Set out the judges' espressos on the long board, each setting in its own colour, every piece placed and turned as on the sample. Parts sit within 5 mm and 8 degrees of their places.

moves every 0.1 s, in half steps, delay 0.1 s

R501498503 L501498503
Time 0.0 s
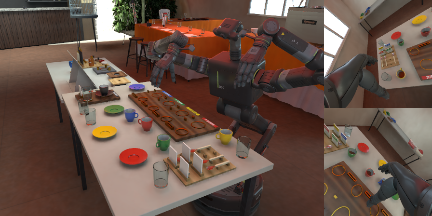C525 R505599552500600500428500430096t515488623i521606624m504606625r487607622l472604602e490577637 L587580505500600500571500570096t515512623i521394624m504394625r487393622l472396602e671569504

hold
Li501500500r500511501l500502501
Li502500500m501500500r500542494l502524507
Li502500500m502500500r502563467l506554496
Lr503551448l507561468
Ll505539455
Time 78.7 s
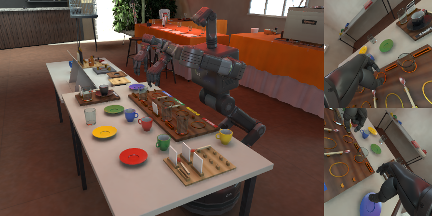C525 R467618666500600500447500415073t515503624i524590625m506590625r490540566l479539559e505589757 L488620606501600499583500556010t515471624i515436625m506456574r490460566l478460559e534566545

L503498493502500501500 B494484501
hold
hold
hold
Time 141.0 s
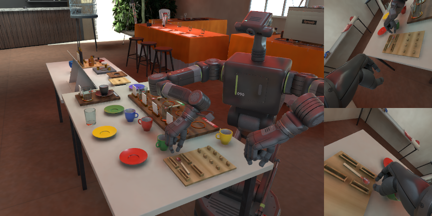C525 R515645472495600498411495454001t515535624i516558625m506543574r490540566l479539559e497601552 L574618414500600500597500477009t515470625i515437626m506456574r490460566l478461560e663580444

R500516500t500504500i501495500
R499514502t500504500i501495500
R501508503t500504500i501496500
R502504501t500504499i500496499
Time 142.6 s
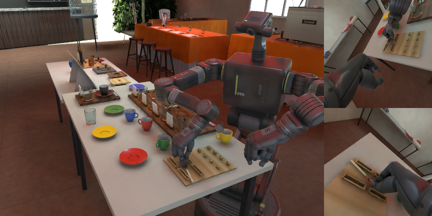C525 R522649459496600498411495455000t515539625i517550625m506544572r490540564l479539558e505603539 L574618414500600500597500477009t515470625i515437626m506456574r490460566l478461560e663580444

R514498476r500500502
R512498481t500504499l500500501
R509498484m500500501
R506498490
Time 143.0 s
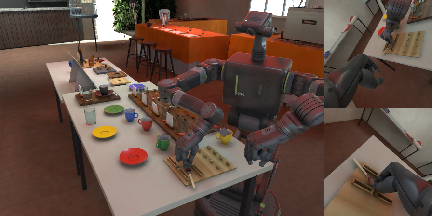C525 R525649453495600498411495455000t515539625i517550625m506543573r490540566l478539559e509603534 L574618414500600500597500477009t515470625i515437626m506456574r490460566l478461560e663580444

R504498495
R502496501
R499494502
R498490504
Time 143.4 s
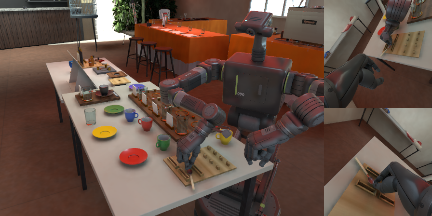C525 R526649451495600498411495455000t514539625i517550625m506543574r490540566l478539559e511603532 L574618414500600500597500477009t515470625i515437626m506456574r490460566l478461560e663580444

R498486506
R498486506
R498490504
R499494502
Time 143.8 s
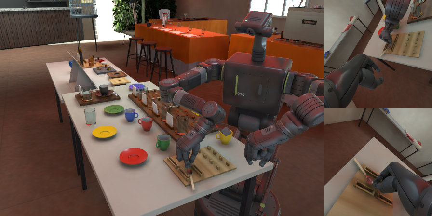C525 R526647451495600498411495455000t514539625i517550625m506543574r490540566l478539559e510602533 L574618414500600500597501477009t515470625i515437626m506456574r490460566l478461560e663580444

hold
hold
hold
hold
hold
Rt501503499
hold
Rt500503499
hold
Rt500504499
hold
hold
hold
hold
Rt500503499
Ri500502500
hold
Ri500501500
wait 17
Ri500502500
hold
hold
hold
hold
hold
hold
hold
hold
hold
hold
hold
hold
hold
R501488503
R501478503
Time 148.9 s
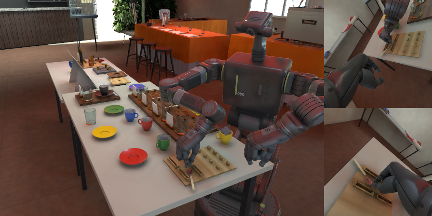C525 R526647451495600498411495455000t514539625i517550625m506543574r490540566l478539559e510601533 L574618414500600500597500477009t515470625i515437626m506456574r490460566l478461560e663580444

R501460503
R501444503
R499424502
R499414502
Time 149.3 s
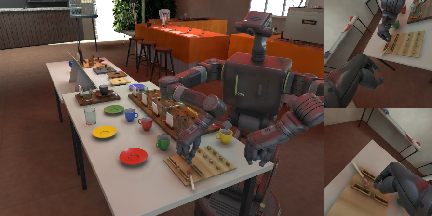C525 R526641451495600498411495455000t514539625i517550625m506543574r490540566l478539559e510597532 L574618414500600500597500477009t515470625i515437626m506456574r490460566l478461560e663580444

R499420502e504448495
R501434503e503450499
R498454504
R498472504
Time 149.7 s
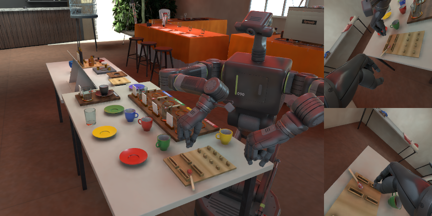C525 R526624451495600498411495455000t514539625i517550625m506543574r490540566l478539559e510587532 L574617414500600500597501477009t515470625i515437626m506456574r490460566l478461560e663580444

R499484502
hold
hold
hold
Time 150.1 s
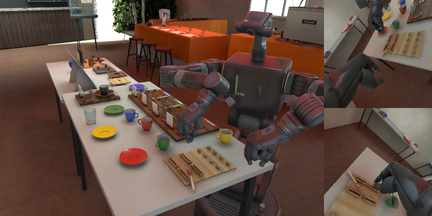C525 R526620451495600498411495455000t514539625i517550625m506543574r490540566l478539559e511585532 L574618414500600500597500477009t515470625i515437626m506456574r490460566l478461560e663580444

hold
hold
R498498504
hold
R500498504
R500498504
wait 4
B502504501
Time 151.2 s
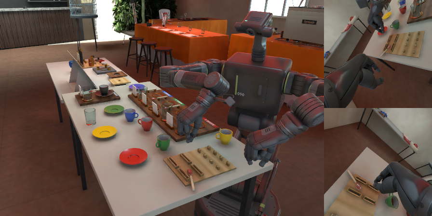C525 R526620451495600498411495455000t514539625i517550625m506543574r490540566l478539559e510585532 L574618414500600500597500477009t515470625i515437626m506456574r490460566l478461560e663580444

B508514503
Ri500501500 B514525505
B516529506
B513524505
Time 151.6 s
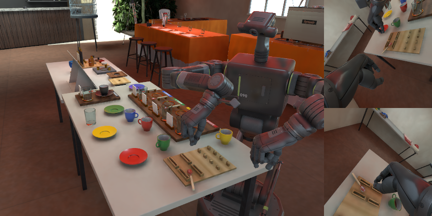C525 R530620444496600497411495454000t514539625i517550625m506543574r490540566l478539559e513585525 L579617407500600500598500478009t515470625i515437626m506456574r490460566l478461560e667580439

Ri500502500
hold
hold
hold
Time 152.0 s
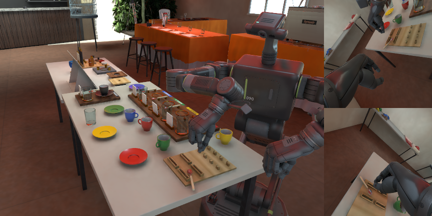C525 R534620438495600498412495453000t514539625i518550625m506543574r490540566l478539559e517585518 L583617402499600500598501479009t515470625i515437626m506456574r490460566l478461560e672580433

hold
hold
hold
hold
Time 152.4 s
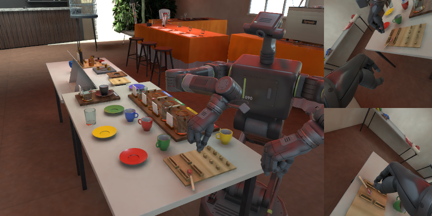C525 R534620438496600498412495453000t514539625i518550625m506543574r490540566l478539559e517585518 L583618402500600500598500479009t515470625i515437626m506456574r490460566l478461560e671581433

hold
hold
hold
hold
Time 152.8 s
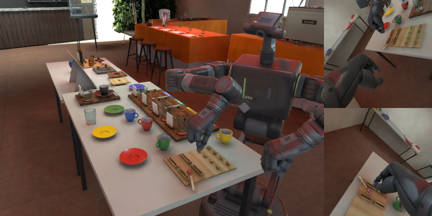C525 R534620438495600498412495453000t514539625i518550625m506543574r490540566l478539559e517585518 L583617402500600500598500479009t515470625i515437626m506456574r490460566l478461560e672580433

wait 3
R501498503
R506502500498500495500
R514510497496500488500
R521516496493502480500e497510501
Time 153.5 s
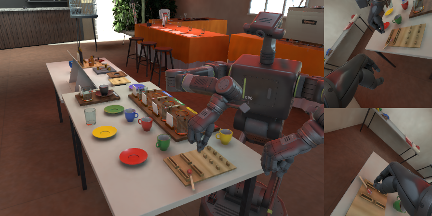C525 R534620438497600497412496453000t514539625i518550625m506543574r490540566l478539559e517585518 L583618402500600500598500479009t515470625i515437626m506456574r490460566l478461560e671580433

R531520493492502473500e497508503
R541522491490504466500e496512505
R550524488488506456500e494520504
R559524488487510447500e493524506
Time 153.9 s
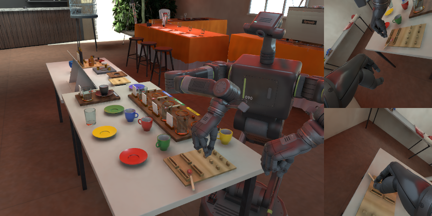C525 R542625436516598492412510455000t514539625i518550625m506543574r490540566l478539559e516587519 L583617402500600500598501479009t515470625i515437626m506456574r490460566l478461560e672580433

R569520490488514439500e492528508
R576508490489518433500e492528510
R580502490490522424500e491534511
R579486487493528417500e490534513
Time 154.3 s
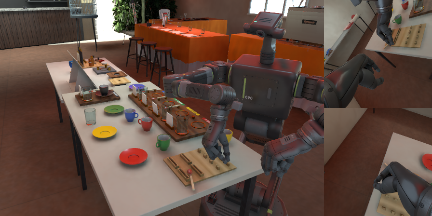C525 R558629432554582480419544461000t514539625i518550625m506543574r490540566l478539559e515593521 L583618402500600500598501479009t515470625i515437626m506456574r490460566l478461560e671580433

R577472486497532408500e490536513
R569458485503538399500e491540518
R554442483509542394500e492542518
R534428481516546388500e492544520
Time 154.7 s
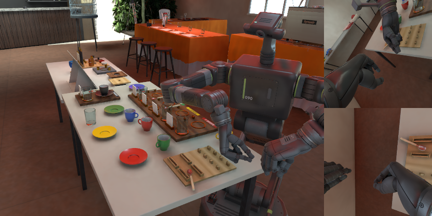C525 R575622428586533461456586475000t514539625i518550625m506543574r490540566l478539559e513600523 L583618402500600500598500479009t515470625i515437626m506456574r490460566l478461560e672580433

R509422478524550380500e490548524
R481420473530550374500e492548525
R449422470535552367500e493548527
R422436470541550363500e495548528
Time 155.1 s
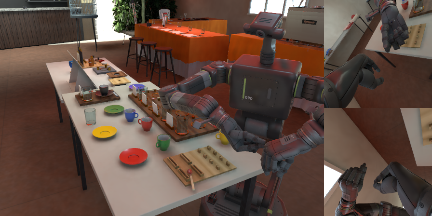C525 R578604421567472431533594494000t514539625i518550625m506543574r490540566l478539559e511609528 L583618402500600500598501479009t515470625i515437626m506456574r490460566l478461560e671581433

R403456469544548362500e497546527
R395476465546544363500e503538519
R410496461546538368500
R441508454547534376500
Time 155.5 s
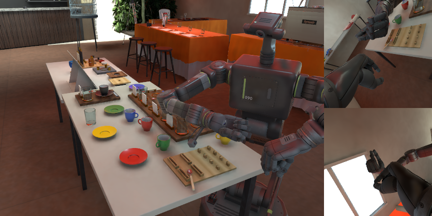C525 R559594414508461408593537492000t514539625i518550625m506543574r490540566l478539559e510617533 L583617402500600500598500479009t515470625i515437626m506456574r490460566l478461560e672580433

R482518445547528387500
R518518440543526401500
R541522443542528414500e540446430
R548526451540532424500e542428429
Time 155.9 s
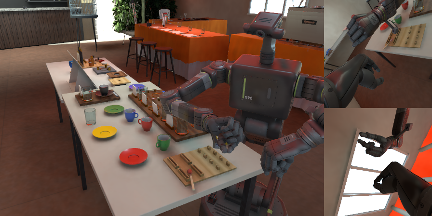C525 R548600401468514406582454465000t514539625i518550625m506543574r490540566l478539559e514613526 L583618402500600500598500479009t515470625i515437626m506456574r490460566l478461560e671580433

R543526464536538433500i500501500e546422435
R533528479532544438500e550424441
R517526490526550442500r500500499e554424449
R501528503522558442500e554430457
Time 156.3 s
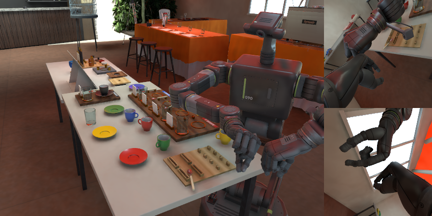C525 R557608393464556425537435433000t514539625i518550625m506543574r490540566l478539559e523598513 L583618402500600500598500479009t515470625i515437626m506456574r490460566l478461560e672580433

R487526512516564440500e551442465
R476524521511568437500e546454473
R467522528507570440500e541464478
R457514536504572443500i499502500r500500501e535466484
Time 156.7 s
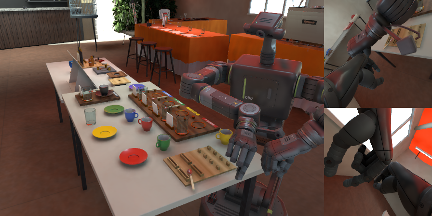C525 R555616396467580450474442423000t514539625i518550625m506543574r490540565l478539559e533586506 L583618402500600500598500479009t515470625i515437626m506456574r490460566l478461560e671581433

R448508543505572450500e526472489
R438498550508570460500i500502500e520474493
R437490554511564468500e515476495
R441480558515556474500e509478499
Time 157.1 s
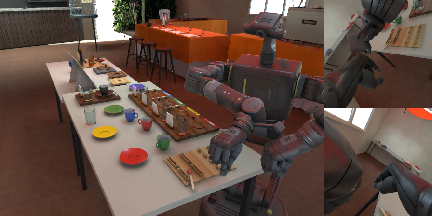C525 R544619405478592469422464450000t514539625i517550625m506543574r490540566l478539559e538579504 L583618402500600500598500479009t515470625i515437626m506456574r490460566l478461560e671580433

R447478560519550475500e506482502
R454474559518542477500e503478503
R465474553517534479500e506478502
R476476548516528483500e506482502
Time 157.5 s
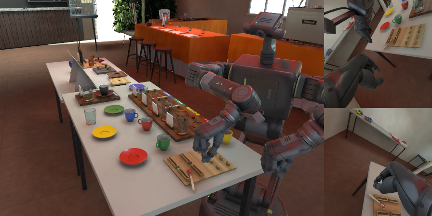C525 R534615417487598486403484480000t514539625i518550625m506543574r490540566l478539559e538574504 L583618402500600500598500479009t515470625i515437626m506456574r490460566l478461560e671580433

R483480541514522486500
R489482532512516487500
R492486525508512490500
R495492517505506493500
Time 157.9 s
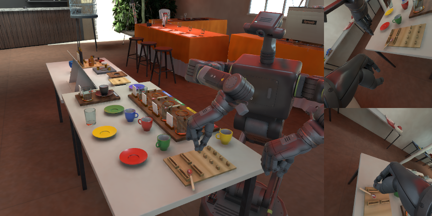C525 R530611426497600498400497496000t514539625i518550625m506543574r490540566l478539559e538571505 L583618402500600500598501479009t515470625i515437626m506456574r490460566l478461560e671580433

hold
R500496506
hold
hold
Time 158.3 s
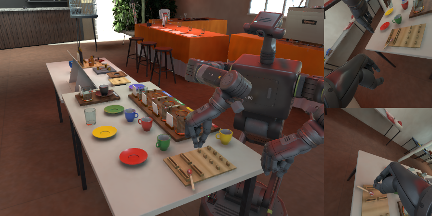C525 R530610428500600500400500499000t514539625i518550625m506543574r490540566l478539559e538571506 L583618402500600500598500479009t515470625i515437626m506456574r490460566l478461560e671580433

R499498502500502500500
hold
hold
R500508504
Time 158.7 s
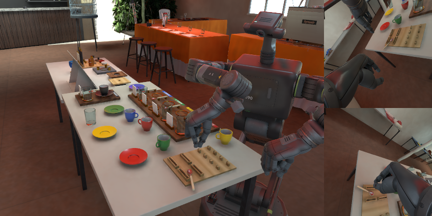C525 R530610428500600500400500500000t514539625i518550625m506543574r490540566l478539559e538571505 L583618402500600500598500479009t515470625i515437626m506456574r490460566l478461560e671580433

R500518504t500500499i499505501
R498534504t500493500i498512502
R498548504t500487499i498519501
R498570504t500487500i498518500e489530500
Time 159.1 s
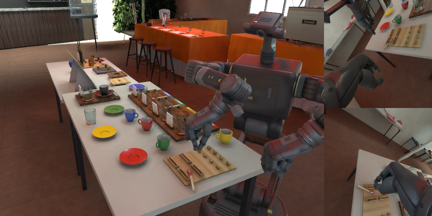C525 R530614428500600500400500500000t514537624i517552626m506543574r490540566l478539559e537573505 L583617402500600500598501479009t515470625i515437626m506456574r490460566l478461560e671580433

R498582504i499511498
R498590504
R501588503498500499500t501499500
R501576503
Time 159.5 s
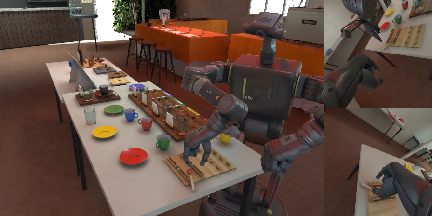C525 R530631428500600501400500500017t514525624i515569626m506544574r490540566l478539559e535581505 L583618402500600500598501479009t515470625i515437626m506456574r490460566l478461560e671580433

R500560504
R498538504t500501500
R498522504
R499508502
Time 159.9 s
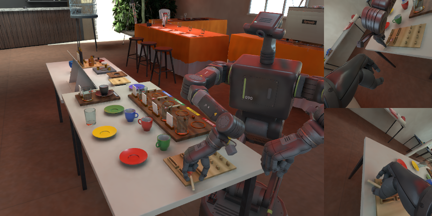C525 R530645428500600500400500500017t515525624i515570625m506544574r490540566l478539559e534589505 L583618402500600500598501479009t515470625i515437626m506456574r490460566l478461560e672580433

hold
hold
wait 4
R497500503t500505500i499497500
R495502502
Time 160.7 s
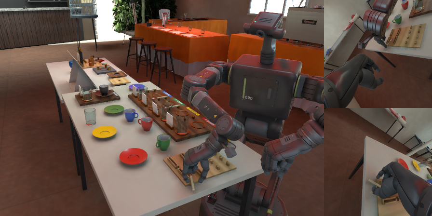C525 R530646428500600500400500500016t515526624i515570625m506544574r490540566l478539559e534589505 L583618402500600500598501479009t515470625i515437626m506456574r490460566l478461560e672580433

R494508504500502500500i500497500
R496510505t500504500i500496500
R498512504t500504500i500496500
R499514502t500504500i500496500
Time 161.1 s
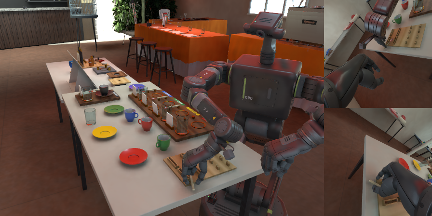C525 R529648428500600500400500500008t515531624i515566626m506543574r490540566l478539559e534591505 L583618402500600500598500479009t515470625i515437626m506456574r490460566l478461560e672580433

R501512503t500504500i501496500
R500508504t500504500i501496500
R498504504t500504500i501496500
Rt500504500i500496500
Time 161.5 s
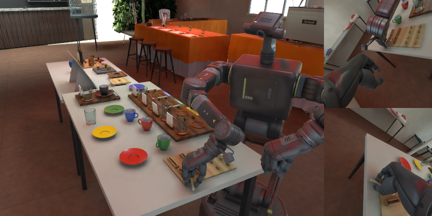C525 R529651428500600500400500500001t515536624i516561626m506543574r490540566l478539559e534592505 L583618402500600500598501479009t515470625i515437626m506456574r490460566l478461560e672580433

R499498502t500504500i500496500
Rt500501500
Rt500504498i500496498m500500499r500500499
Rt501506498i501494498m500500497r500500497l501500498
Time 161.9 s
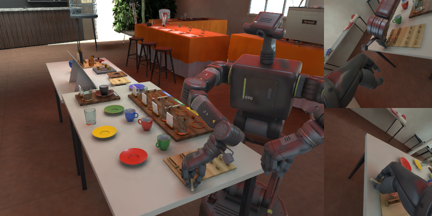C525 R529651428500600500400500500000t515538625i516559626m506543574r490540566l478539559e534592505 L583618402500600500598501479009t515470625i515437626m506456574r490460566l478461560e672580433

Rt501507498i501494498
Rm500500497r500500497l501500497
Ri501493498m500500497r500500497
Rt500506498m500500497r500500497l500500498
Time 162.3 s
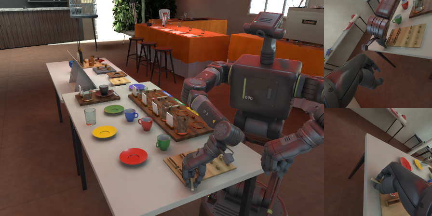C525 R529651428500600500400500500000t515539624i516558626m506544571r490540563l479539557e534592505 L583618402500600500598501479009t515470625i515437626m506456574r490460566l478461560e672580433

hold
R498494504m500500497r500501498l500501498
R500492504
R501484503e503488497
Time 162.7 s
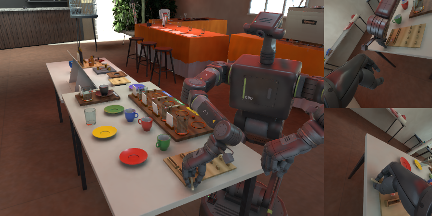C525 R529651428500600500400500500000t515538624i516557626m506544567r490541560l479540554e534592505 L583618402500600500598501479009t515470625i515437626m506456574r490460566l478461560e672580433

R499476502e505480498
R499458502e503478499
R500440504e502470501
R500422504
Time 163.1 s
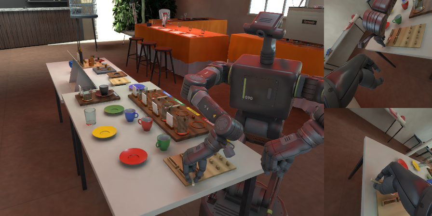C525 R529644428500600500400500500000t515539624i516557626m506544566r490541559l479541554e534589505 L583618402500600500598501479009t515470625i515437626m506456574r490460566l478461560e672580433

R498408504
R498416504
R499432502
R501450503
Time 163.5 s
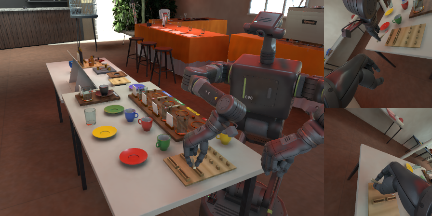C525 R529627428500600500400500500000t515539624i516557626m506544566r490541559l479541554e534580506 L583618402500600500598501479009t515470625i515437626m506456574r490460566l478461560e672580433

R501466503
hold
R498494504
hold
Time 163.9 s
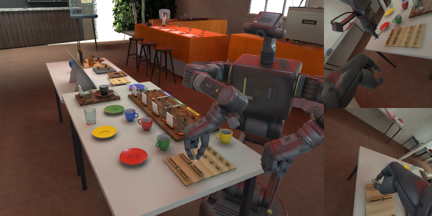C525 R529622428500600500400500500000t515539624i516557626m506544566r490541559l479541554e535577506 L583618402500600500598500479009t515470625i515437626m506456574r490460566l478461560e671580433

hold
hold
B500500497
B498498486
B496495472
